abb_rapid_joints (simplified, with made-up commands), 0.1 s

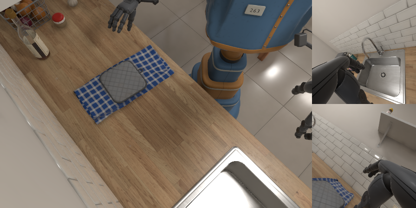R joints 27 104 -138 119 -80 -104 169, 90 -572 173, 63 -30 -71, 65 -30 70, 96, tips 17 -13 122, 29 106 123, 6 107 125, -18 107 121. L joints 88 -3 -51 75 37 -108 53, 563 -27 452, 1 0 -100, -100 0 -1, 96, tips 17 13 122, 29 -105 124, 6 -107 125, -18 -107 121. Torso joints 536. Camera 784 -379 990, -38 -2 -92, -6 100 0
T_ROB_R: MoveAbsJ [27.5,104.4,-137.8,119.5,-79.7,-104.3,168.9], v10, fine, tool0;
T_ROB_R: g_MoveTo 96.0;
T_ROB_R: Set_thumb [17.1,-12.8,121.9];
T_ROB_R: Set_index [29.1,105.9,123.5];
T_ROB_R: Set_middle [5.6,106.6,124.8];
T_ROB_R: Set_ring [-18.0,106.6,121.3];
T_ROB_L: MoveAbsJ [88.0,-2.6,-50.6,74.8,36.9,-108.2,52.9], v10, fine, tool0;
T_ROB_L: g_MoveTo 96.0;
T_ROB_L: Set_thumb [16.8,12.7,121.6];
T_ROB_L: Set_index [28.9,-104.9,123.9];
T_ROB_L: Set_middle [5.6,-107.0,124.9];
T_ROB_L: Set_ring [-18.0,-107.1,121.4];
Set_torso [536.2];

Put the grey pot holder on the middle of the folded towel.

Stop;
